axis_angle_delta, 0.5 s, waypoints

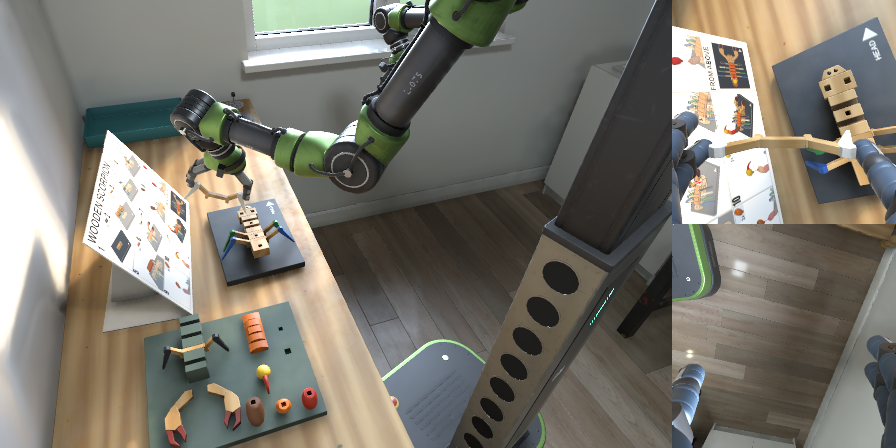R 646 -265 207, 0 0 -100, 100 0 0, 126, tips 0 -75 146, 12 74 147, -12 74 147. L 574 409 194, 42 2 -91, -64 -70 -31, 118, tips 0 65 145, 12 -75 146, -12 -65 146. Base. Camera -266 764 851, 57 -49 -66, -63 -77 3

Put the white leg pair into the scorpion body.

right position: 0.0 0.0 0.0; rotation: 0.32 -0.95 0.00 0.1
left position: -2.5 -6.2 -7.4; rotation: -0.45 0.48 0.75 27.0; gripper: 10.3; thumb: 0.0 -0.4 0.1; index: 0.0 0.0 0.0; middle: 0.0 0.7 0.1
